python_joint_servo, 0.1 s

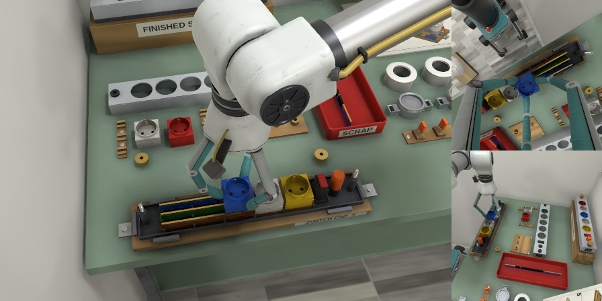R joints 120 22 -102 124 105 -76 73, 460 38 69, 0 0 -100, 91 41 0, 44, tips 0 -29 198, 22 13 198, -26 15 199. Torso joints 243. Camera 125 138 645, 58 -14 -80, -27 -96 -2
arm.servo_j([2.091, 0.384, -1.788, 2.160, 1.831, -1.324, 1.282])
arm.gripper.move(0.044)
arm.move_thumb(0.000, -0.029, 0.198)
arm.move_index(0.022, 0.013, 0.198)
arm.move_middle(-0.026, 0.015, 0.199)
torso.move(0.243)

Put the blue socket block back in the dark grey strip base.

arm.servo_j([2.062, 0.380, -1.814, 2.168, 1.784, -1.303, 1.294])
arm.gripper.move(0.029)
arm.move_thumb(0.000, -0.016, 0.195)
arm.move_index(0.008, 0.005, 0.194)
arm.move_middle(-0.007, 0.000, 0.193)
